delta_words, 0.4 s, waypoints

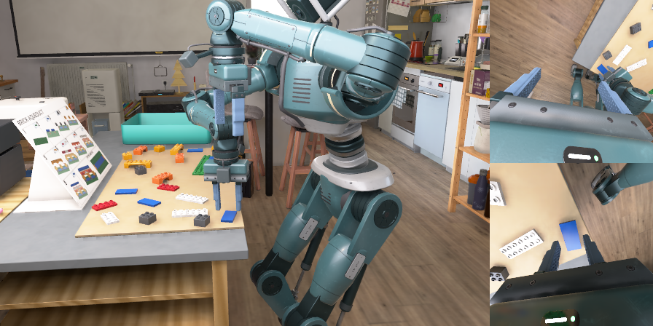R -51 444 1092, 2 100 -1, 99 -2 -17, 44. L -37 184 895, -1 100 0, -34 -1 94, 110. Base. Camera 487, 0 29 96, 100 2 0

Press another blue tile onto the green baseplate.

R down 20 tipaway 0 L right 0 B500500500
